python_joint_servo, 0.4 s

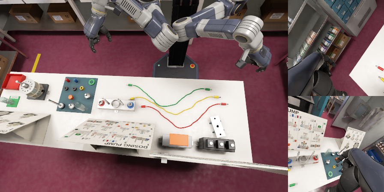R joints -16 107 41 102 -85 -108 -43, 388 -405 1226, 8 1 -100, 74 -67 5, 50, tips 15 2 125, 15 90 126, 6 43 74, -10 41 66, -21 39 59. L joints -50 95 54 91 -118 -97 15, 439 258 1143, -17 0 -99, -32 -95 5, 50, tips 15 -2 125, 15 -90 126, 6 -43 74, -10 -40 66, -21 -39 59. Torso joints 549. Base. Camera 826 -109 1810, -32 -13 -94, -9 99 -10
right.servo_j([-0.277, 1.862, 0.722, 1.779, -1.483, -1.882, -0.751])
right.gripper.move(0.050)
right.move_thumb(0.015, 0.002, 0.125)
right.move_index(0.015, 0.090, 0.126)
right.move_middle(0.006, 0.043, 0.074)
right.move_ring(-0.010, 0.041, 0.066)
right.move_little(-0.021, 0.039, 0.059)
left.servo_j([-0.873, 1.651, 0.939, 1.589, -2.062, -1.691, 0.269])
left.gripper.move(0.050)
left.move_thumb(0.015, -0.002, 0.125)
left.move_index(0.015, -0.090, 0.126)
left.move_middle(0.006, -0.043, 0.074)
left.move_ring(-0.010, -0.040, 0.066)
left.move_little(-0.021, -0.039, 0.059)
torso.move(0.549)
base.move(0.000, 0.000, 0.000)

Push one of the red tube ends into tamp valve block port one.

right.servo_j([-0.419, 1.819, 0.783, 1.818, -1.531, -1.750, -0.782])
right.gripper.move(0.033)
right.move_thumb(0.015, 0.015, 0.124)
right.move_index(0.015, 0.081, 0.125)
right.move_middle(0.006, 0.043, 0.075)
right.move_ring(-0.010, 0.041, 0.067)
right.move_little(-0.020, 0.039, 0.059)
left.servo_j([-0.905, 1.517, 1.007, 1.596, -1.953, -1.597, 0.078])
left.gripper.move(0.033)
left.move_thumb(0.015, -0.015, 0.124)
left.move_index(0.015, -0.080, 0.125)
left.move_middle(0.006, -0.043, 0.075)
left.move_little(-0.021, -0.039, 0.060)
